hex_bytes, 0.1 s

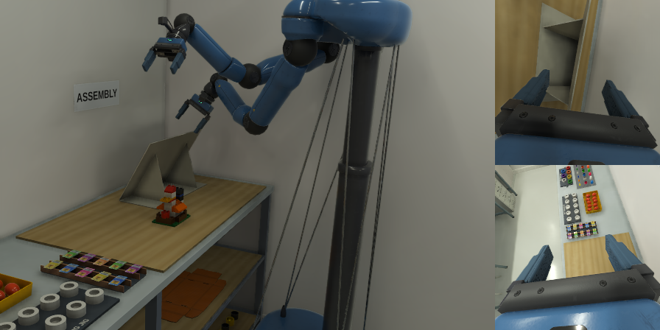R -285 107 1656, -26 65 -71, -94 0 34, 94. L -235 364 2089, -56 82 -10, -80 -50 34, 94. Base. Camera 690, 1 25 97, 100 -6 0

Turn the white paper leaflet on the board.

done
